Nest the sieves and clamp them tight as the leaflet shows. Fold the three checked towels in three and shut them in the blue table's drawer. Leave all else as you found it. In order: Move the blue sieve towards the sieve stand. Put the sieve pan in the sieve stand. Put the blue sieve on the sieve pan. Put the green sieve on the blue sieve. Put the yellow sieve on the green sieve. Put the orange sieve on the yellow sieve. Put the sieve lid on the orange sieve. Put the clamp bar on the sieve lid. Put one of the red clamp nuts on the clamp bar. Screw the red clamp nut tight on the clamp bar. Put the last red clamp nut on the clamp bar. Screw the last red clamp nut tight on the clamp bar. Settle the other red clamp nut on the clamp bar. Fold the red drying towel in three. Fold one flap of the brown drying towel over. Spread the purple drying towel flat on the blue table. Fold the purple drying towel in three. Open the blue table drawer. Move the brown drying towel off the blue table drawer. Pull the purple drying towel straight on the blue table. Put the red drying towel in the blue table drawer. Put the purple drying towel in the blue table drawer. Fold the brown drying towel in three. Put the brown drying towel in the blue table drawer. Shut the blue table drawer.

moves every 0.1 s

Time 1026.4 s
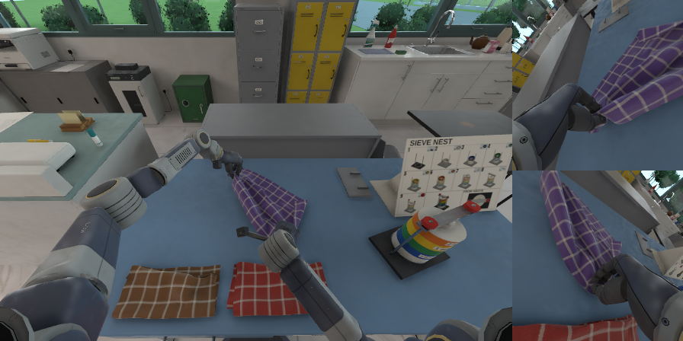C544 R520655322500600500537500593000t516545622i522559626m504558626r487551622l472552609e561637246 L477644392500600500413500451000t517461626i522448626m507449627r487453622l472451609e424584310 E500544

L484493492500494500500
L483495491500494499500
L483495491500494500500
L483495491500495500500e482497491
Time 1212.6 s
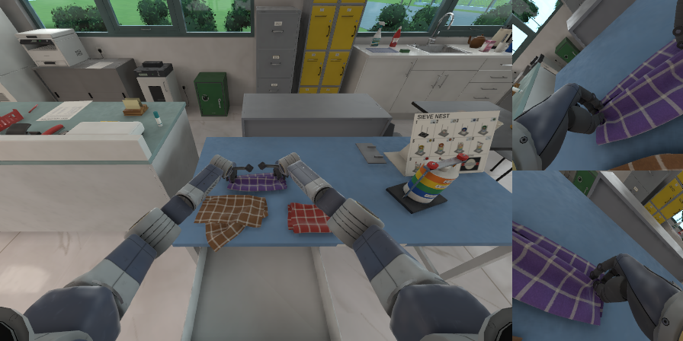C544 R528665407500600503500497600000t516551620i530555625m502557626r487549621l473551609e558599308 L473665404500600504500504400000t517454621i525442626m505445625r487450622l472448609e441604304 E500544

R501502498t504521488i490483493m503488495 Lt502474486i495521491m499510495r500499500
R502502498t502508496i491489495m503493496r500503501l499504500 L498504498t500487494i496513495m499505497r500496500l500497500
R502502497t501489503i493499499m502500499r500509501l499511501 Lt498505501i497502498m500498499r500492500l500493500
Rt500483505i496501499m501502499r501508500l500507500 L498504498499500501500t498512503i498499499m500496500r500492500l500491500
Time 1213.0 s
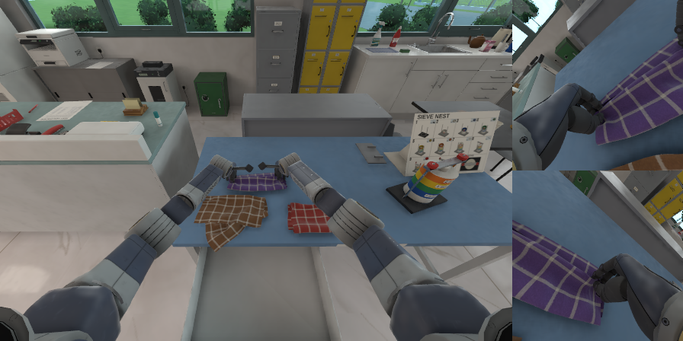C544 R528666407500600503500497600000t516551620i524560627m503557626r487553622l472556610e559600308 L473665404500600504500504400000t516455622i523441626m504443625r487446621l473445609e441604304 E500544

R501502498t500478505i497502498m501505499r501508499l500506499 Lt499516503i498497499m500494500r500491500l500492500
R501502498499500500500t499479504i497502498m501505499r500506500l500505499 L499502498499500500500t499515503i498496500m500494501l500494500
Rt499480502i497505499m501506500r500507500l500507500 L499502498t499514501i499495500m500492500r500494500l500494500
Rt498483501i500503500m500503500l500506500 Lt499512501i500497500m500493500
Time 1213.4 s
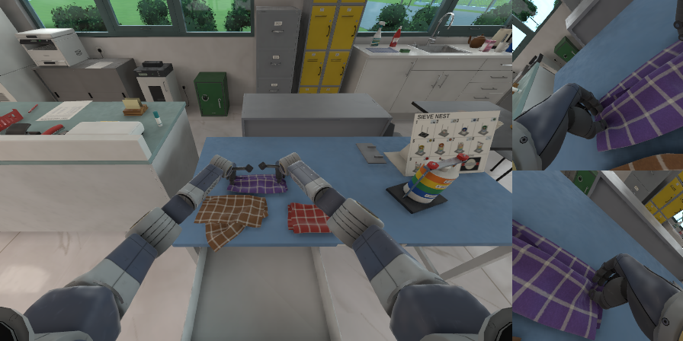C544 R528666407499600503500497600018t516530624i520563625m504563625r488562621l472564609e558599308 L473666404500600503500503400018t515470624i520437625m504436625r487437621l473435609e441604304 E500544

Rt498485500i501504500m500504500r500506500l500506500 Lt500512500i501496500m500492500r500495500l500495500
R501503498499501500500t498489500i501503501 L499502498499500500500
Rt499489500i500505501m500505501r500505500l500505500 L499503498t501509500i500495500m501494500r500495500l500495500
R501503497t499492500m500503500
